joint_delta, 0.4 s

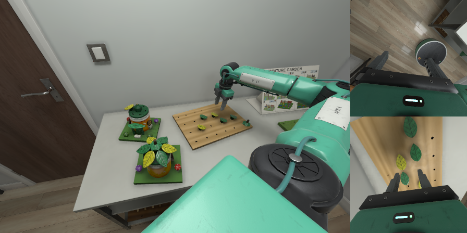R joints 77 94 -80 99 -89 87 -64, 438 -634 132, 0 1 -100, -94 35 0, 51. L joints 31 114 -18 121 115 -92 21, 359 502 314, 0 0 -100, 0 -100 0, 110. Torso joints 599. Base. Head -38 42. Camera 118 -52 596, 58 -46 -67, -61 -79 0

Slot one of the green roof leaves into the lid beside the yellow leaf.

R529561416436505447331500 L498499502499500499500500 B500500500
